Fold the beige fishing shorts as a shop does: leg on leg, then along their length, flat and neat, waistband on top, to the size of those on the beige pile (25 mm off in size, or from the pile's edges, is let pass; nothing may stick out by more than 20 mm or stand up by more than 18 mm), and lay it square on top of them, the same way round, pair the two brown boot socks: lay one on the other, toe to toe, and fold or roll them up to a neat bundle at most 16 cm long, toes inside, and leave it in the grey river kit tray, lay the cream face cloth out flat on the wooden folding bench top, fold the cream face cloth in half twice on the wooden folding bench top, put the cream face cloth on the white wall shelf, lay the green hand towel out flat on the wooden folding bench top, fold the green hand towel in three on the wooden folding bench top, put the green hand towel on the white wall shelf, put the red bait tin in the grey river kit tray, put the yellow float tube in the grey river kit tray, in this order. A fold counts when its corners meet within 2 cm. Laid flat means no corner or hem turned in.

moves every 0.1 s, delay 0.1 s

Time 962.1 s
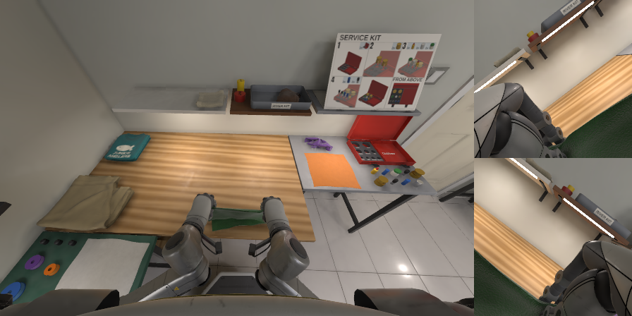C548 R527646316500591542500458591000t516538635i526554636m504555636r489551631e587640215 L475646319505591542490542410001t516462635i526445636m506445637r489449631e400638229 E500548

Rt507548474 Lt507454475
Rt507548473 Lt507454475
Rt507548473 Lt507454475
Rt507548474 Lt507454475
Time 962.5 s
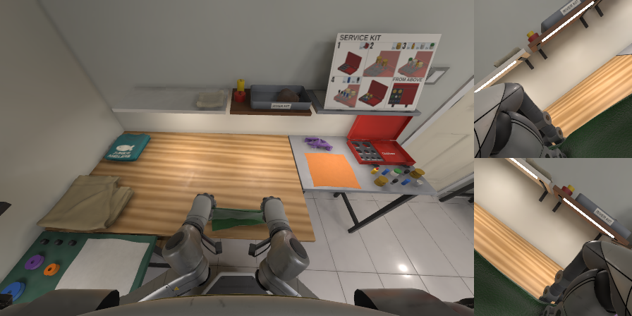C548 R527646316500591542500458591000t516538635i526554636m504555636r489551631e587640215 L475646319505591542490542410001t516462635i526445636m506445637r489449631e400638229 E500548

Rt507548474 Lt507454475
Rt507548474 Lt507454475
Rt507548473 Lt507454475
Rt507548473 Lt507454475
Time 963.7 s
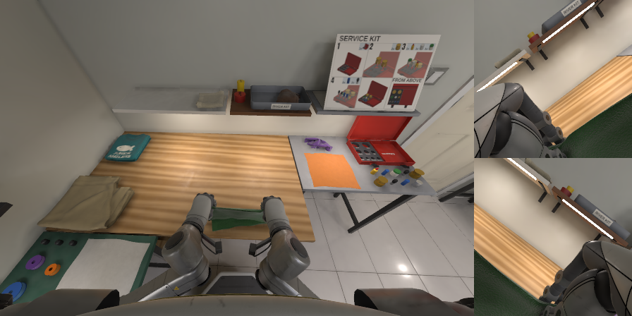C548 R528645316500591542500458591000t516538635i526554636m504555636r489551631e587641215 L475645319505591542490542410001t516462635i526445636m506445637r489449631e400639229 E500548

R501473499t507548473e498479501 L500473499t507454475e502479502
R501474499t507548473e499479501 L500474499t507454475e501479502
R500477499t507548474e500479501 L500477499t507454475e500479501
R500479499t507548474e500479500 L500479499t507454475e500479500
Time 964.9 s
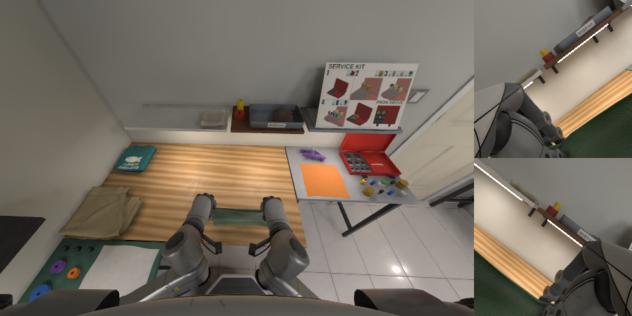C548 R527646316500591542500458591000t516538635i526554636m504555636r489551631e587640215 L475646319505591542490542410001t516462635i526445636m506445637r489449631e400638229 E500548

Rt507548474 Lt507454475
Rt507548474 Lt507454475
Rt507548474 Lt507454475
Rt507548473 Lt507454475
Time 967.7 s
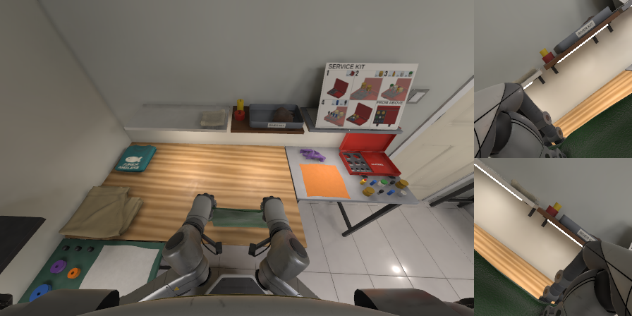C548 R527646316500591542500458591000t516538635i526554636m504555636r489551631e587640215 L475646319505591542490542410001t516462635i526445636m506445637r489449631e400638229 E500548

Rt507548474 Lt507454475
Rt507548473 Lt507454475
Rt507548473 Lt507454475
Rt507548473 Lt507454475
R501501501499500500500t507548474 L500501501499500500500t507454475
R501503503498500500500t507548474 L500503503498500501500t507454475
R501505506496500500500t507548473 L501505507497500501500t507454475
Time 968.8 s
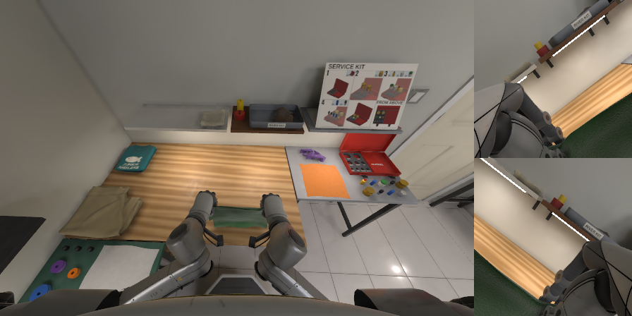C548 R528649320500593536500464593000t516538635i526554636m504555636r489551631e586641220 L475650323504593536489536407001t516462635i526445636m506445637r489449631e402638234 E500548

R501508509495500500500t507548474 L501508509495500501500t507454475
R501508509495500500500t507548474 L501508509495500501500t507454475
R501508509495500500500t507548474 L501508509494500500500t507454475
R502509509495500500500t507548474 L500509510494500500500t507454475
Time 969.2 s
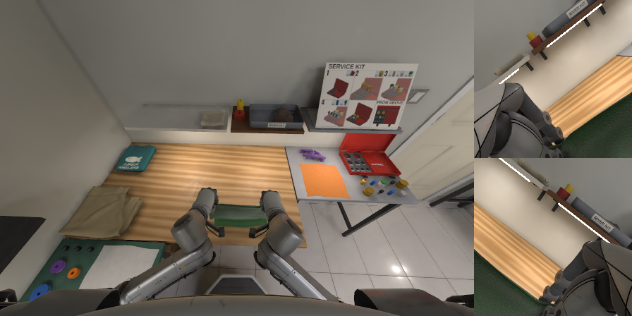C548 R528654324499596529500471596000t516538635i526554636m504555636r489551631e585642225 L476653327503596529489529405001t516462635i526445636m506445637r489449631e403639239 E500548

R502509510495500500500t507548474 L500509509495500501500t507454475
R501509509495500500500t507548474 L501508509495500501500t507454475
R501508509495500500500t507548474 L501508509495500500500t507454475e501499516
R501509509494500500500t507548474 L501509509495500500500t507454475
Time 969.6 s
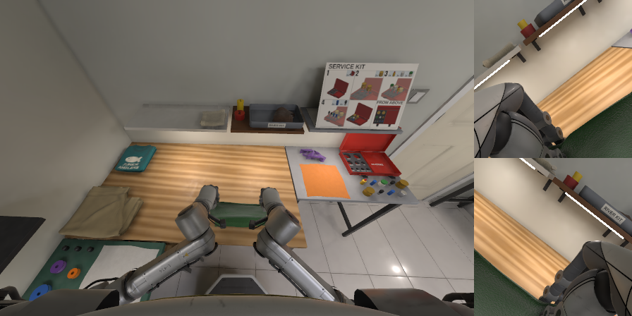C548 R529658328499598521500479598000t516538635i526553636m504555636r489551631e584643231 L476658331503598521489521403001t516462635i526445636m506445637r489449631e405639244 E500548

R501509509494500500500t507548474 L500509509495500501500t507454475
R501509509495500500500t507548474 L500509509494500501500t507454475
R501508509495500500500t507548474 L501508509494501500500t507454475
R501508509495500500500t507548474 L501509509495500500500t507454475
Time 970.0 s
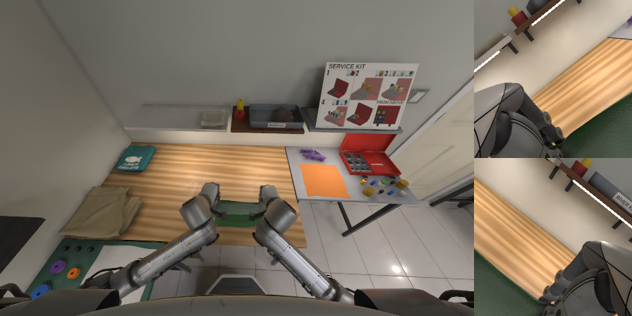C548 R529663332499599512500488599000t516538635i526553636m504554636r489551631e583644238 L476663335502599512489512401001t516462634i526445636m506445637r489449631e406639252 E500548

R502509509495500500500t507548474e501499516 L501508510495500501500t506454475
R502509509495500500500t507548474 L500509509495500501500t506454475
R502509510495500500500t507548473 L501509509495500500500t506454475
R501508510495500500500t507548473 L501509510495500500500t506454475
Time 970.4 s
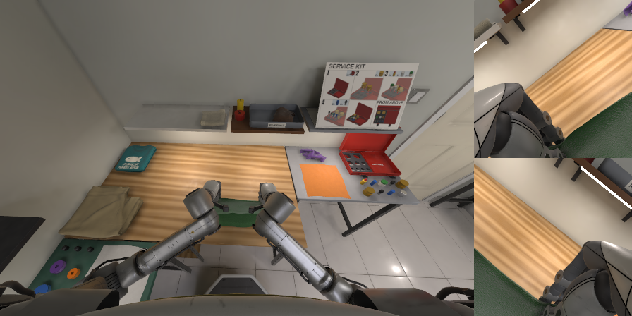C548 R529667336499600505500495600000t516538635i526553635m504554636r489551631e582643244 L477667339501600505488505401001t516462634i526445636m506445637r489449631e408638257 E500548

R501508509495500500500t507548473 L500508510495500500500t506454475
R501509509495500500500t507548474 L500508509495500501500t506454475
R501509509495500500500t507548473 L500509509495500501500t506454475
R501509509495500500500t507548473 L501509510495500500500t506454475
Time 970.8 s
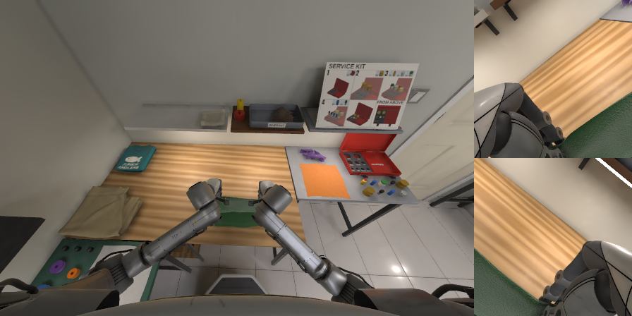C548 R530670340499600498500502600000t516538635i526553635m504554635r489551631e582643248 L477670343501600498488498401001t516462634i526445636m506445637r489449631e410638261 E500548

R501508510495500501500t507548473 L501508510495501500500t506454475
R502508510495500501500t507548473 L500508509495501501500t506454475
R501508509495500500500t507548473 L500508509495500501500t506454475
R501509509495501500500t507548473 L501509509495500500500t506454475
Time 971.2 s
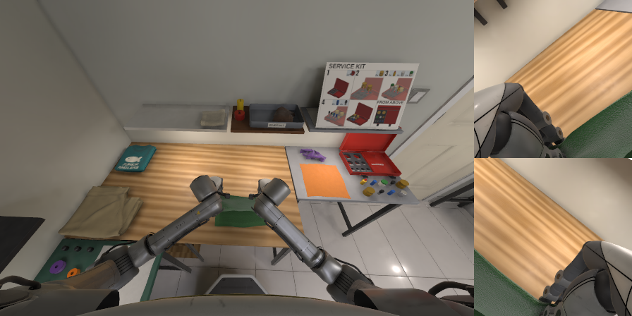C548 R530675344498599490500510600000t516538635i526553635m504554635r489551631e580642254 L477674347500600490488490401001t516462634i526445636m506445637r489449631e412637266 E500548

R502509510495501500500t507548473 L501509510495500500500t506454475
R502509510495500500500t507548473 L500509510495500500500t506454475e504494516
R501509509495500500500t507548473 L500509510495500500500t506454475
R501508509495500500500t507548473 L500509510495500501500t506454475
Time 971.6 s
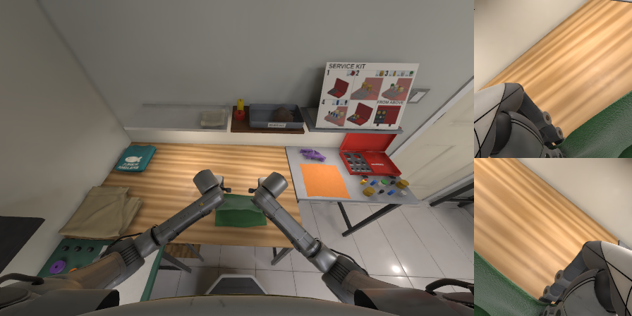C548 R530679348498598482501518598000t516538635i526553635m504554635r489551631e579641259 L478679351500598483488483402001t516462634i526446636m506445637r489449631e414636271 E500548

R501508509495500500500t507548473 L500509509495500501500t506454475
R501508510495500500500t507548473 L501508509495500500500t506454475
R502510510495500500500t507548473 L501509510495500500500t506454475
R502509510495500500500t507548473 L500509510495500501500t506454475
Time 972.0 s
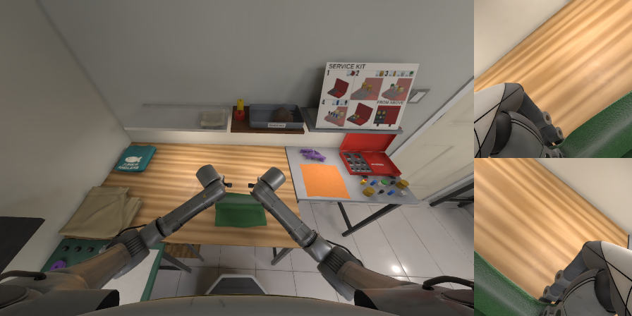C548 R531683352498597475501525597000t516538635i526553635m504554635r489551631e577640265 L478683355499597475488475404001t516462634i526446636m506445637r489449631e417634277 E500548

R502509509495500500500t507548473 L500509509495500501500t506454476
R501508510496500500500t507548473 L501508509496500500500t506454476
R501509510496501501500t507548473 L501509509496500500500t506454476
R501509509495501501500t507548473 L500508510495500500500t506454475
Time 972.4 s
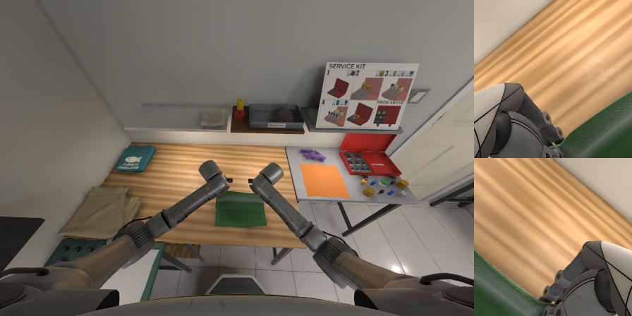C548 R531688356498595467500533595000t516538635i526553635m504554635r489551631e575638271 L478688359498595468488468406001t516462635i526445636m506445637r489449631e420632282 E500548

R501509509495500500500t507548473 L500509510495500500500t506455475
R501508510496500500500t507548474 L501508510496500501500t506455475
R502508510496500500500t507548474 L501509509496500501500t506455475
R502509509496500500500t507548474e499491519 L500508509496500500500t506454475
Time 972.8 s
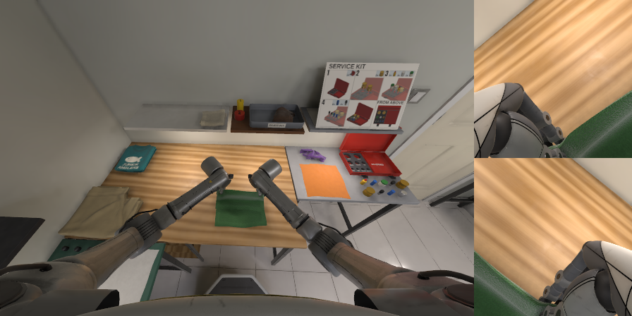C548 R531692361497592461501539592000t516537635i526553635m505554635r489551631e572636278 L479692363498592461488461409001t516462635i526445636m506445637r489449631e425629288 E500548

R501509509497500500500t507549473e502490520 L500509509497500500500t506455475
R502509509497500500500t507549473e501489519 L501509510497500500500t506455475
R502508510497500500500t507549473e498489519 L501509509497500500500t506455475
R501508510497501501500t507549474e495489519 L500508509497500500500t506454475
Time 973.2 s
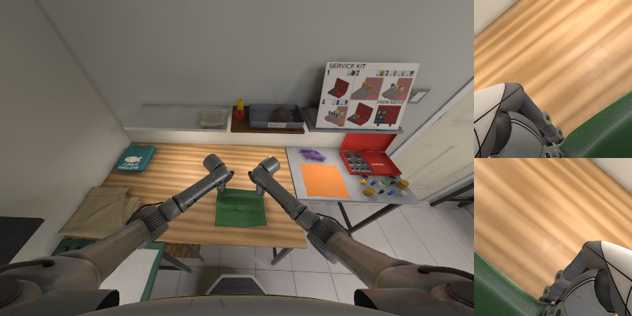C548 R532696365497589455501545589000t516537635i526553635m505554635r489551631e572632285 L479696367498590456489456411001t516462635i526445636m506445637r489449631e429627293 E500548

R501509509497501501500t507549474 L500508509497500501500t506454475
R501508509498500500500t507549473 L500508509497501501500t506454475
R501508509498500500500t507549473 L501508509t506454475
R501506507t507549473 L500506507499500500500t506454475
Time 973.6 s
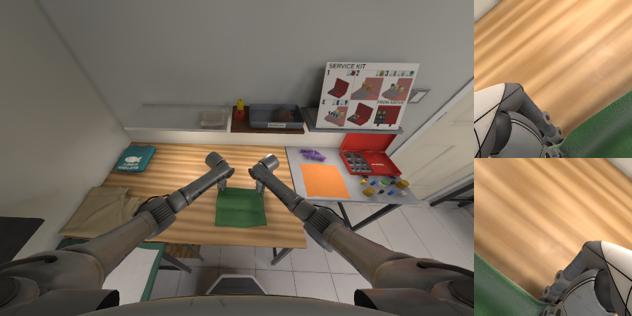C548 R532700369496587451501549587000t516537635i526553635m505554635r489551631e569628291 L479700371497587451489451414001t516462635i526445636m506445637r489449631e435623299 E500548

R501504505t507549473 L499504505t506454475
Rt507549473 L500501502t506454475
Rt507549473 Lt506454475
Rt507549473 Lt506454475
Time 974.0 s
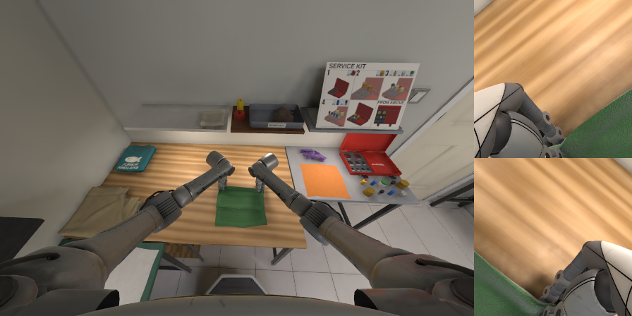C548 R532702371495586450501550586000t516537635i526553635m505554635r489551631e567626294 L480702374497586450489450414001t516462635i526445636m506445637r489449631e439620302 E500548

Rt507549473 Lt506454475
Rt507548474 Lt506455476
Rt505538481i495483491m501492495r500505501 L499499498t504464483i494519491m500511493r500496501
R500498497t501514494i499503500m502506499r500509500 L499498497t501487495i498499499m500497497r500491500
R500497496t499495499i500515500m502514500r500522502 L499497496t499505499i500486500m500487498r500479502
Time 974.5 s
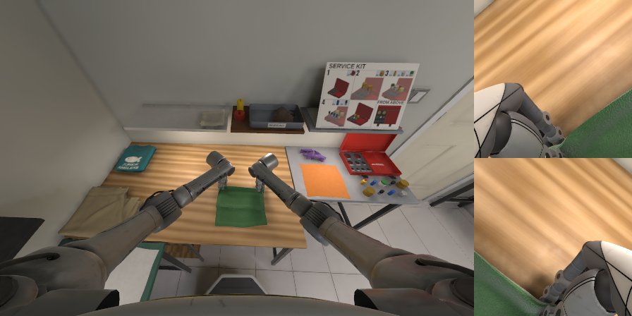C548 R532702371496587450501550587000t516538635i525554636m505555635r489554631e567626294 L480702374497587450489450414001t517462635i527444636m508443637r489446631e439621301 E500548

R500497496t499491499i500518500m501516500r500516500 L500497496t498510500i499487499m498487498r500483501
R500497496t498488500i499516498m500514500 L500498496t498513501i499486498m499487499r500490499
R499498496t499493500i500508499m500506500r500503499 L500497496t499507501i499492499m500494500r500497499
R499498496t500498500i500501500m500501501 L500497496t500501500i499498500m500499500
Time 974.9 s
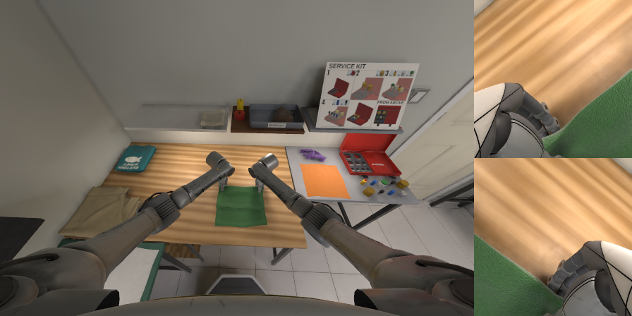C548 R532702370496587450501550587025t515531634i525572635m507571635r489571632e568627293 L479702373497587450489450414023t515469634i525430635m506429635r489429632e438621301 E500548

R499497496i500498501 L500497496
R500497496t500501500 L499498496m500501500
R500497497i500498500 L499498496
hold
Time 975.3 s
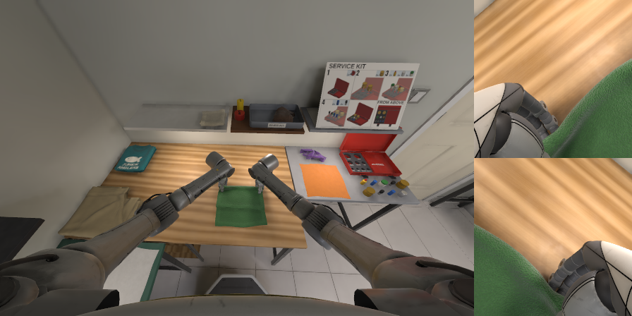C548 R532701369496587450501550587027t515529634i525572636m507572636r489573631e569628292 L479701372497587450489450414026t515470634i524428635m506428635r489428632e436623299 E500548

L500498499
R500499501 L500498502
R501498503 L500498504
R501498505 L499498505
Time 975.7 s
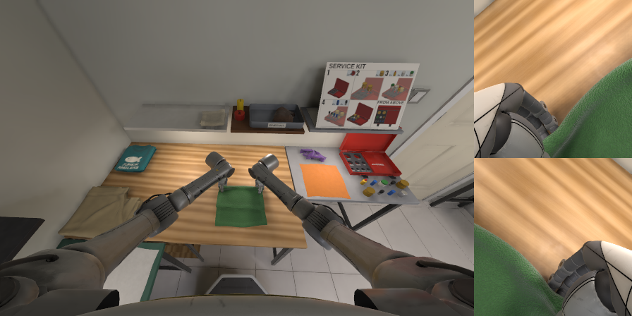C548 R532701369496587450501550587027t515529634i525572635m507572636r489573631e569628292 L479701372497587450489450414026t515470634i524428635m506428635r489428632e436622300 E500548

R501498506 L500498505
R501498505 L500498505
R501498505 L500498505
R501498505 L500498505
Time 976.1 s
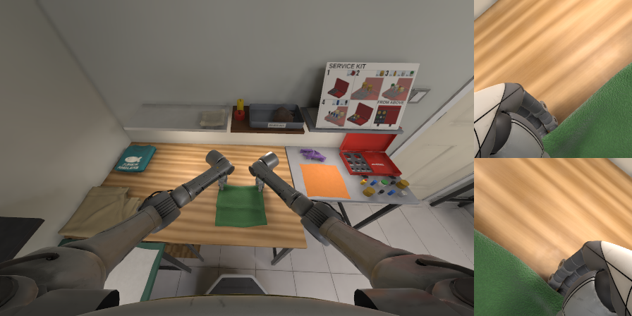C548 R533700372496586450501550587027t515529634i525572635m507572636r489573631e568626295 L479700375497586450489450414026t515470634i524428635m506428635r489428632e439620302 E500548

R501498506 L500498505
R501499505 L499498505
R501498505 L499497505
R501493503 L499493503
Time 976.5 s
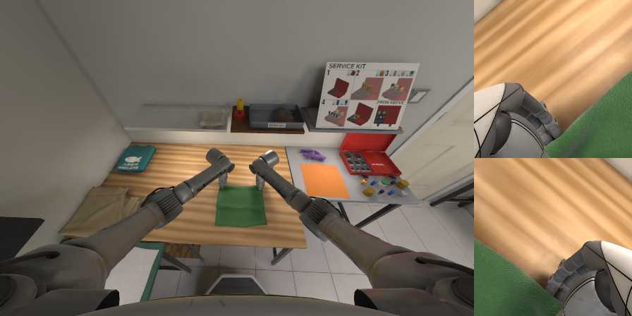C548 R533700375496587450501550587027t515529634i525572635m507572636r489573631e567624297 L479700377497586450489450414026t515470634i524428635m506428635r489428632e440618304 E500548

R501488501 L499488501
R502485500 L498485500
R502484500 L498485500
R502485500 L498485500
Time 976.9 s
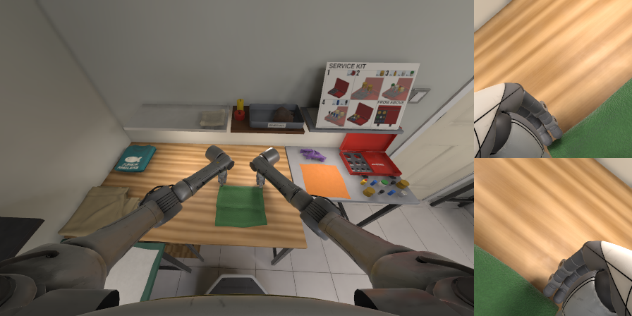C548 R534696376496587450501550587027t515529634i525572635m507572636r489573631e568624297 L479695379497587450489450414026t515470634i524428635m506428635r489428632e438618305 E500548

R501486500 L498486501
R501490500 L499491500
hold
hold
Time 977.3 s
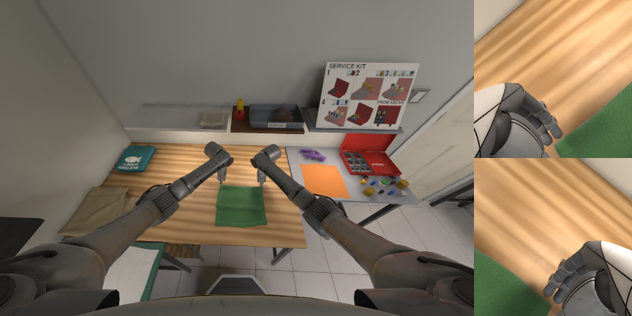C548 R534691376496587450501550587026t515529634i525572635m507572636r489573631e570623297 L478691380497587450489450414026t515470634i524428635m506428635r489428632e437617305 E500548

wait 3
R499498498 L500498498
hold
L499498498
R499499498
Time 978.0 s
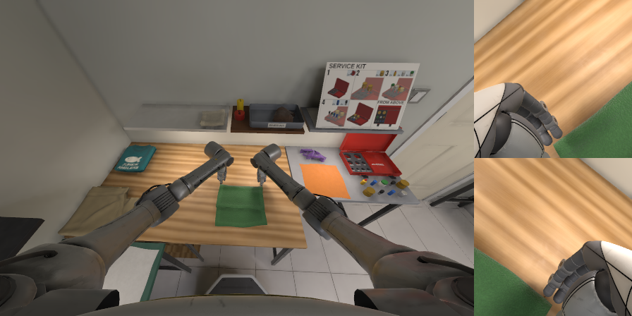C548 R534691376496587450501550587026t515529634i525572635m507572636r489573631e570623297 L478691379497587450489450414026t515470634i524428635m506428635r489428632e437617305 E500548

hold
Rt500498500i500502500m500502500r500502500 L500499498t500502500i500498500m500498500r500498500
R500497495502500499500t499495500i500506500m500505500r500505500 L500497495502500500500t499505500i500495500m500495500r500495500
R499494491505499499500t499492500i500509500m500508500r500508500 L499494490505500500500t499508500i500491500m500492500r500492500
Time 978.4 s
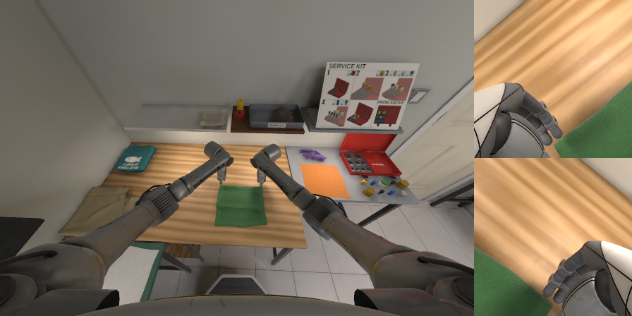C548 R534691376496587450501550587027t515529634i525572635m507572636r489573631e570623297 L478691379497587450489450414027t515471634i524428635m506428635r489427632e437617305 E500548

R499492484509499500500t499493500m500507500r500507500 L499492484509500499500t499507500m500493500r500493500e477515482
R498490480511499500500i500504500 L499490480512500499500
R498490477512499500500 L498490478513500499500
R498491478513499499500 L499491478512501499500t500501500
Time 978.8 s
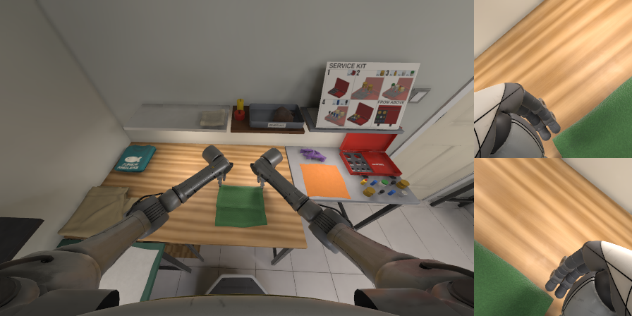C548 R534688371497592461500539592044t514521634i525581635m507581636r489581631e575629288 L478688374498592461488461409043t514479634i524419635m506419635r489419632e427624296 E500548

R499495479512500499500 L499494479512501498500
R499497480512499500500 L500496479512500498500
R499498479512499500500e512510470 L499498479512500499500
R499499479512499500500 L500499479512500499500
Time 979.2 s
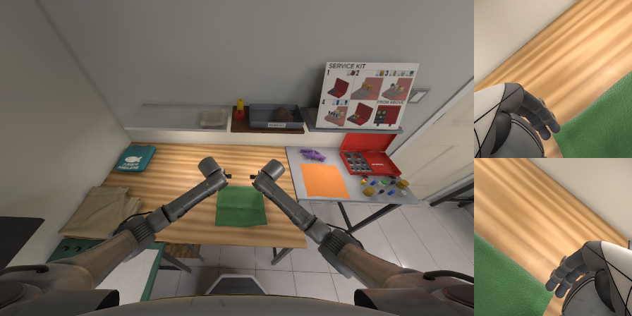C548 R533686364498598478500522598044t514521634i525581635m507581636r489582631e580636274 L478685367499598479487479403044t514479634i524419635m506419635r489419632e419631283 E500548

R499500479512499500500 L500500478512500499500
R498501479512499500500 L500501478512500499500
R498502480512499500500 L501502478512500499500
R499503480512499500500 L501503478512500498500
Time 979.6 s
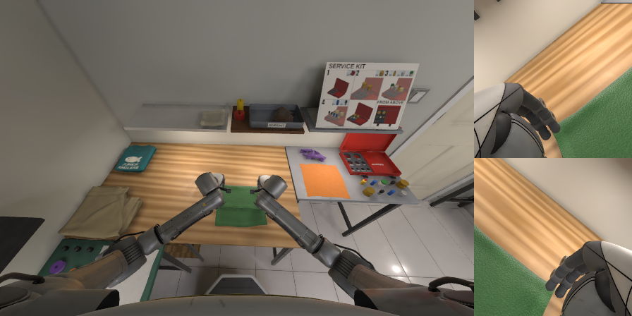C548 R532685356499600496498504600044t514521634i525581635m507581636r489582631e584640260 L478685359501600496487496401044t514479634i524419635m506419635r489419632e415636270 E500548

R499504480512499500500 L501504479512500498500
R499505480512499500500 L501505478512500499500
R499506480512499500500 L502506478512500499500e499506466
R499508481512499500500 L502507478512500499500e500506466
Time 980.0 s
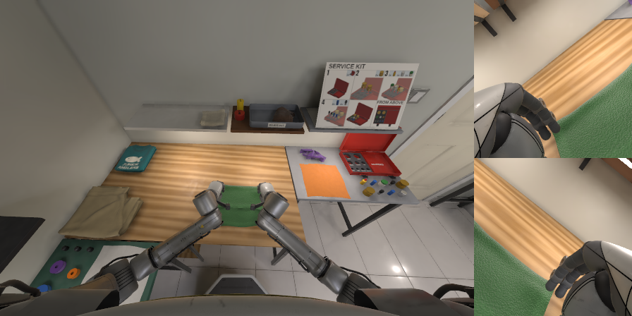C548 R532687348499599516497484599045t514521634i525581635m507581636r489582631e585643242 L478687350503599516487516402044t514479634i524419635m506419635r489419632e413641251 E500548

R499509481512499501500 L502508478512500499500e503506464
R499510481512499501500 L503509479512500498500e506505463
R500509484510499500500 L502509482510500498500
R500507488508499500500 L502507486508500499500
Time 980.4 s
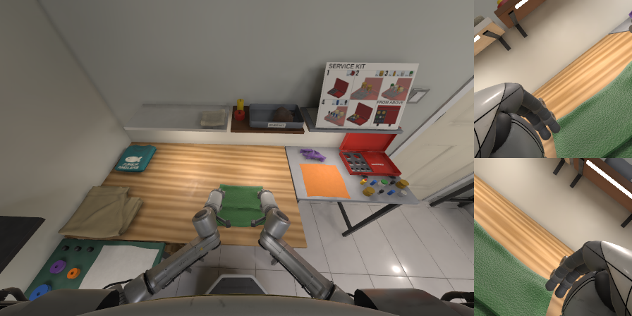C548 R531690342498595532496468595045t514521634i525581635m507581636r489582631e583643228 L479690342505595532488532406044t514479634i524419635m506419635r489419632e415643237 E500548

R500505493 L501505492
hold
hold
hold
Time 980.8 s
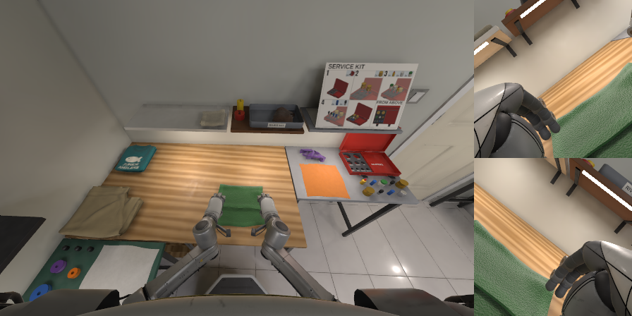C548 R531692340498593537495463593045t514521634i525581635m507581636r489582631e581643226 L479692340505593537488537408044t514479634i524419635m506419635r489419632e416643234 E500548

R500502499501500500500 L500502498501501500500
R499506498 L500506497
R499509497502500500500 L501509496502500500500
R500512498502500500500 L501511496
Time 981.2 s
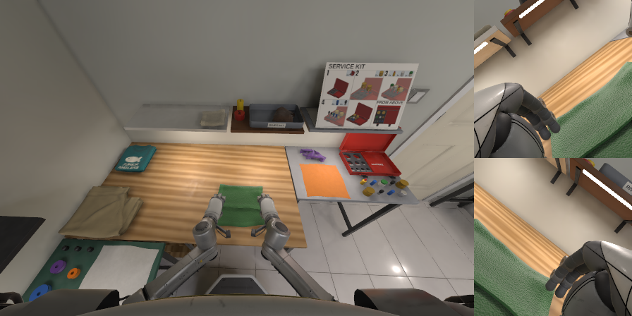C548 R531693340498593538495462592045t514521634i525581635m507581636r489582631e580644225 L479693340505593538487538408044t514479634i524419635m506419635r489419632e416643233 E500548

R500512498503500500500e496501498 L501512497502500500500
R500511498e496501498 L500512497503500500500
R500509498502499500500 L500510497
R499508498 L500508498501500499500
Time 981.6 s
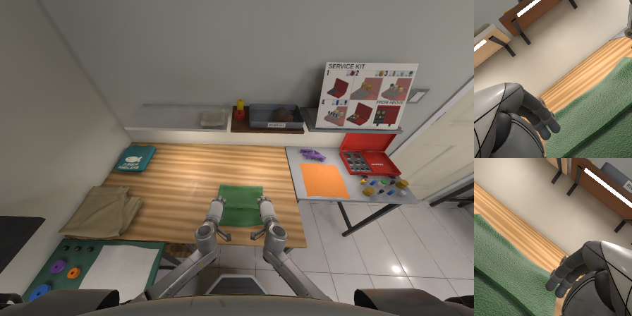C548 R531698339498591541495459591045t514521634i525581635m507581636r489582631e578644223 L480698339505591541488541410044t514479634i524419635m506419635r489419632e419644231 E500548

R500507498501500501500 L500506499501500499500
R500506499 L500506499
R500505499 L499504499
R500503499 L499504499
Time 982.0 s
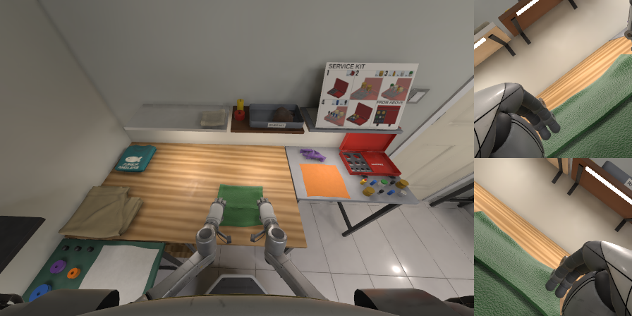C548 R531702339497591542495458591045t514521634i525581635m507581636r489582631e576644223 L480702338506591542488542410044t514479634i524419635m506419635r489419632e420644230 E500548

R500502499
R500502500 L500501500
L500501500
Rt500498501 Lt500502500
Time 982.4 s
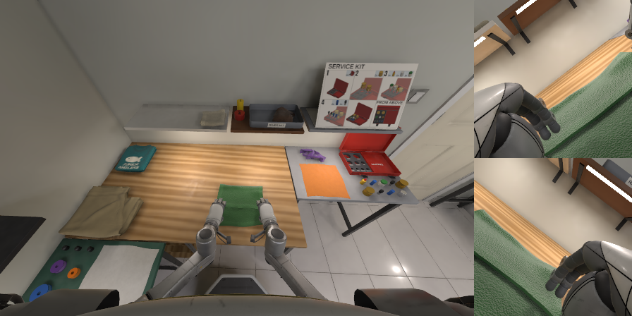C548 R531703339497591542495458591043t514522634i525581635m507581636r489582631e576644223 L480703339506591542488542410043t514478634i524419635m506419635r489419632e420644231 E500548

hold
Rt499497501
R500502499 Lt499503500
R500502497t499496500 L500501498
R499502495501500500500 L500501495501500500500
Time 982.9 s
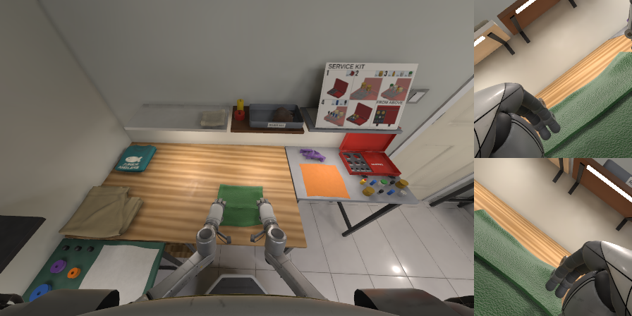C548 R531703339497591542495458591042t514523634i525581635m507581636r489582631e576644223 L480703339506591542488542410043t514478634i524419635m506419635r489419632e420644231 E500548

R499501492t499494500 L499500492t499504501
R498500489501500500500t499492501 L499500489501500500500
R498500487t498491501 L498500488t499506501
R498500487502500500500t498491501 L498500488501500500500
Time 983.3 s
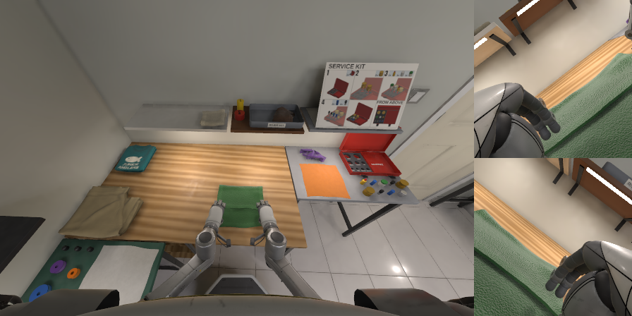C548 R530703335497590543495457590042t514523634i525581635m507581636r489582631e575644219 L479703335506590543488543410042t514477634i524419635m506419635r489419632e420644227 E500548

R499501487t498491501 L498500489t499507501e494498494
R499501488t498491501 L499501489501500500500
R499501488501500500500t498490501 L499501488
R499501487 L499501488501500499500
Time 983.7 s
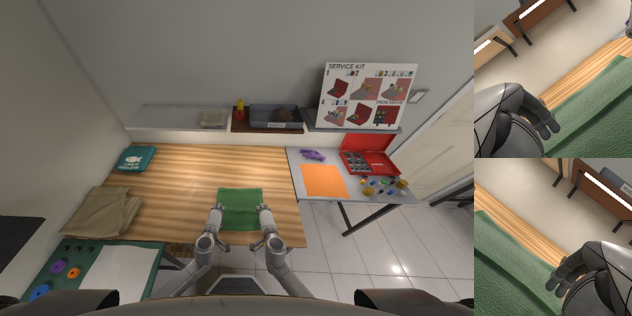C548 R530702331498590544495456590043t514522634i525581635m507581636r489582631e575643216 L479703331505590544488544411043t514478634i524419635m506419635r489419632e418643225 E500548

R499502487501500500500 L499501488t499508500
R499502487501500500500t498490500 L498501488501500500500
R499501487 L498501488501500500500
R499501488501500500500t498489500 L498501488502500500500
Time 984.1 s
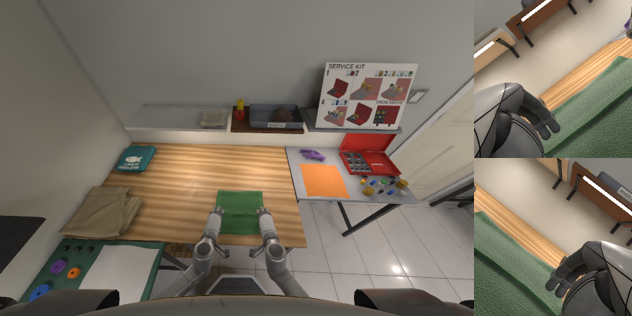C548 R529702326498589545495455589043t514522634i525581635m507581636r489582631e575642212 L478703327506589545488545412044t514479634i524419635m506419635r489419632e417643222 E500548

R499502488t498489500 L499501488t499507500
R499502487501500500500 L499501488t499507501
R499502487502500501500 L499501489501500500500t499508501
R499502487 L499501489
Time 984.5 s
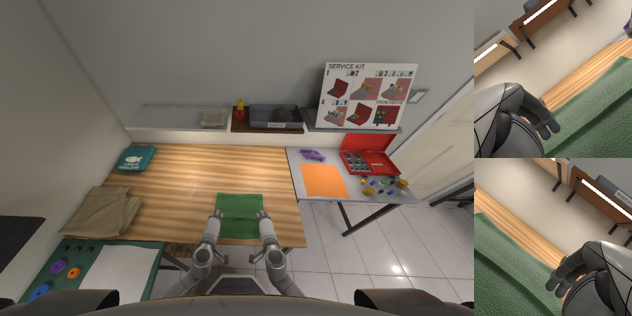C548 R529702322498588547495453588045t514520634i525581635m507581636r489582631e576641208 L478702323506588546488547412044t514479634i524419635m506419635r489419632e416642218 E500548

R500502487501500500500 L499501488
R499502487t498490501 L498501488501500499500
R499502488501500500500 L498501488
R499502488 L498501489501500500500
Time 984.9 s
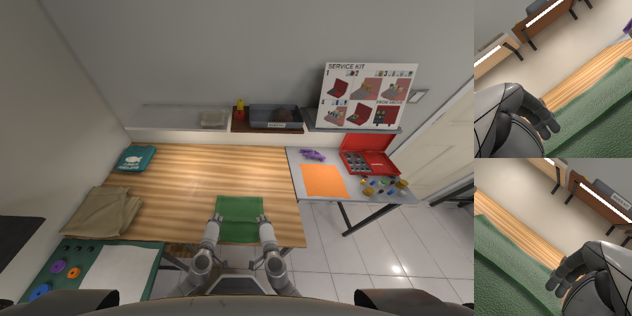C548 R528702317497588548495452588045t514521634i525581635m507581636r489582631e578640206 L477702318507588548489548413044t514480634i524419635m506419635r489419632e414641215 E500548

R499502487501500500500 L499501489501500500500
R499502487 L499502489501500500500
R499502488501500500500 L498502488501500500500
R499502488 L498501488501500500500
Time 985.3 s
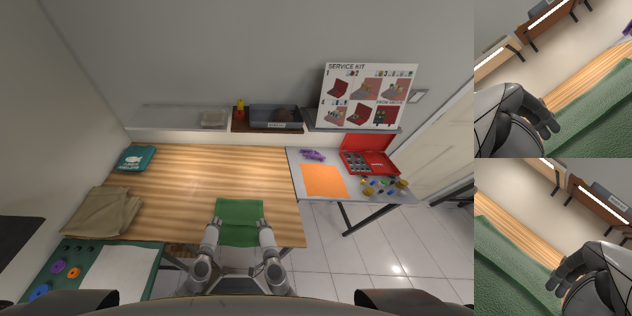C548 R528702312497587549495451587044t514521634i525581635m507581636r489582631e580639203 L477702314506587549489549414044t514480634i524419635m506419635r489419632e412640213 E500548

R499502488501499500500 L498501488501500500500
R498502487501499500500t498489501 L499501489
R499502487501500500500 L499501489501500500500
R499502488 L499501489
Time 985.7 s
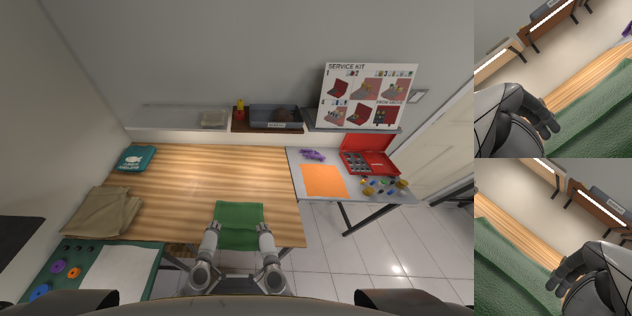C548 R527702307497586550495450586044t514521634i525581635m507581636r489582631e582637200 L476702309506586550489551414044t514480634i524419635m506419635r489419632e410638210 E500548

R499502490501500500500 L499502491501500499500
R499502492 L499502493t499507500
hold
R501501500501500500500
